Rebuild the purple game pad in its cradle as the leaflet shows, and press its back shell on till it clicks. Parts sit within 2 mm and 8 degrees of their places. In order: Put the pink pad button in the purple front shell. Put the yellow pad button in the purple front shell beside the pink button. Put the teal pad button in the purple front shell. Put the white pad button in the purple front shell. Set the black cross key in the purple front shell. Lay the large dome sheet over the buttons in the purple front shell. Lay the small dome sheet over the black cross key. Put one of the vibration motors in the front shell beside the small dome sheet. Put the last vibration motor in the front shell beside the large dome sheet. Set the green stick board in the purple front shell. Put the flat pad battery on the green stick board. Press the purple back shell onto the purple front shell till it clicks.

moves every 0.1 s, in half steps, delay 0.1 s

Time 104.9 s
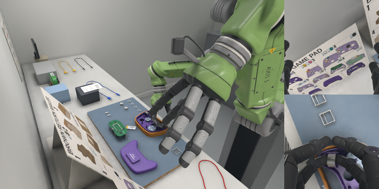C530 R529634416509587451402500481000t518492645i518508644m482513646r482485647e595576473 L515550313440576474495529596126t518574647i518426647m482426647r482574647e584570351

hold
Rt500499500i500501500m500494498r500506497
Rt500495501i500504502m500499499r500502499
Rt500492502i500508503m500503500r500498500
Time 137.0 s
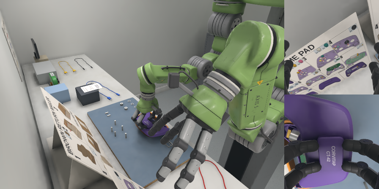C530 R510632414500600500416500446030t518476630i518522629m482523630r482476630e574580457 L515565313440576474495529596126t518574647i518426647m482426647r482574647e584585351

R503500527
R501500543
R500502554500502500500e514514522 Le500500500
R501504553
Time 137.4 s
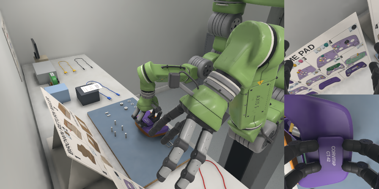C530 R510633422500600500415500447030t518476630i518522629m482523630r482476630e576581461 L515566313440576474495529596126t518574647i518426647m482426647r482574647e584585351

R501506543
R500508524
R501512508
R502510501
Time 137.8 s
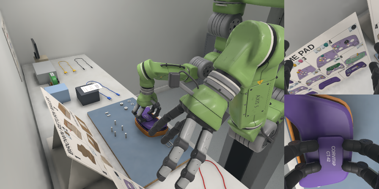C530 R510635428500600500415500447030t518476630i518522629m482523630r482476630e578583463 L515565313440576474495529596126t518574647i518426647m482426647r482574647e584585352

R501508498
hold
hold
hold
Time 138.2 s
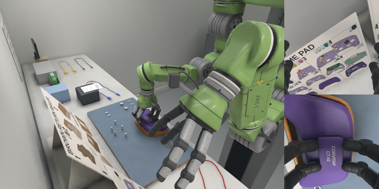C530 R510636427500600500415500447030t518476630i518522629m482523630r482476630e578583463 L515565313440576474495529596126t518574647i518426647m482426647r482574647e584585352

hold
hold
hold
R502502504500502500500t500504498i500493498m500492497r500510496
R502504504t500503499i500494499m500493498r500508497
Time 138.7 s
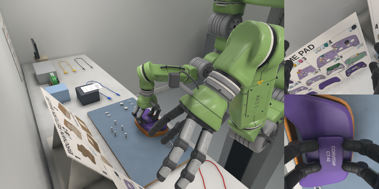C530 R510636427500600500415500448030t518476630i518522629m482523630r482476630e578584463 L515565313440576474495529596126t518574647i518426647m482426647r482574647e584585352

R502506504t500502499i500495499m500494498r500507497
R505510504i500496498m500495498
R505516504i500496499r500506498
R506524505t500501500i500497499m500496499
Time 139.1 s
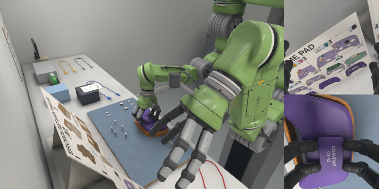C530 R510637427499600500415499448031t518476629i518523629m482523629r482476629e578584463 L515565313440576474495529596126t518574647i518426647m482426647r482574647e584585351

R506534505i500497500r500505499
R508542506i500496500r500504500
R510548507
R511556508i500497500
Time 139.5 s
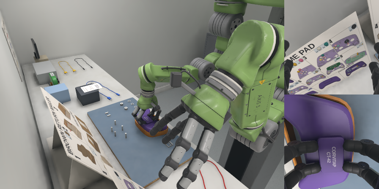C530 R510638427498600499415498448032t518475627i518523628m482524628r482476627e578585463 L516565313440576474495529596126t518574647i518426647m482426647r482574647e584585352

R511560508
R511564508m500496501
hold
Rt500500504i500496502
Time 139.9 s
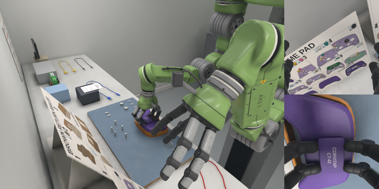C530 R510638427498600499415498448032t518476626i518524627m482524627r482477626e578585463 L516565313440576474495529596126t518574647i518426647m482426647r482574647e584585352

hold
hold
hold
hold
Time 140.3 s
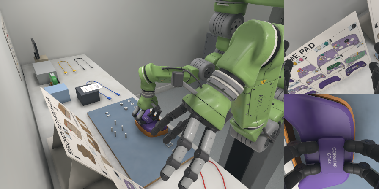C530 R510638427498600499415498448032t518476626i518524627m482524627r482476626e578585463 L516565313440576474495529596126t518574647i518426647m482426647r482574647e584585352

hold
hold
hold
hold
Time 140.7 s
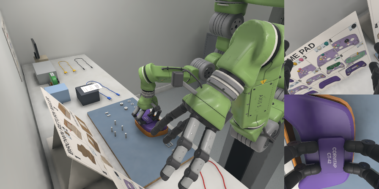C530 R510638427498600499415498448032t518476626i518524627m482524627r482476626e578585463 L516565313440576474495529596126t518574647i518426647m482426647r482574647e584585351

hold
R509550509
R507538507
R505524506
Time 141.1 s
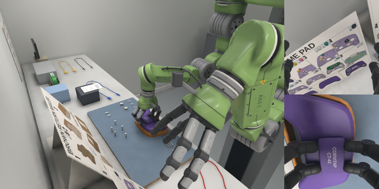C530 R510638427499600499415499448032t518476627i518523627m482524627r482476627e578585463 L516565313440576474495529596126t518574647i518426647m482426647r482574647e584585351

R504512505
R504504505
R502496504500500500500
R502492504
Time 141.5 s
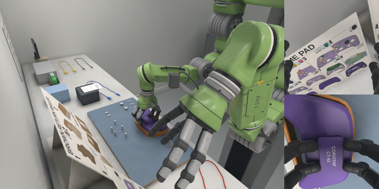C530 R510637427500600500415500448032t518475630i518523630m482524629r482476630e578584463 L515565313440576474495529596126t518574647i518426647m482426647r482574647e583585351

R503490502
R503494502
Rt500502499
hold
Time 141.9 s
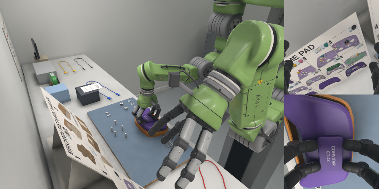C530 R510636427500600500415500448032t518475630i518523630m482523630r482475630e578583463 L515565313440576474495529596126t518574647i518426647m482426647r482574647e584584351

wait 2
R502496501
R502492501
R503490502r500505498
R503490502
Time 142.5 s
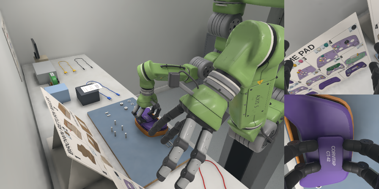C530 R510634427500600500415500448032t518475630i518523630m482523630r482475630e578582463 L515565313440576474495529596126t518574647i518426647m482426647r482574647e584584351

hold
hold
hold
R502506501
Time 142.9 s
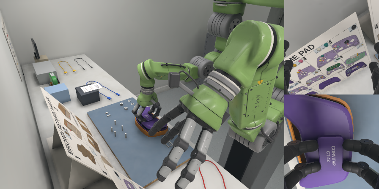C530 R510634427500600500415500448032t518475630i518523630m482523630r482476630e578582463 L515565313440576474495529596126t518574647i518426647m482426647r482574647e584585351

R502512501
R502512501
R502510501
R500506503
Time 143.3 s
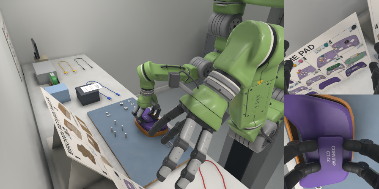C530 R510636427500600500415500448032t518475630i518523630m482523630r482476630e578583463 L515565313440576474495529596126t518574647i518426647m482426647r482574647e584585351

R500506503
R503506502
R503510502
R505518504
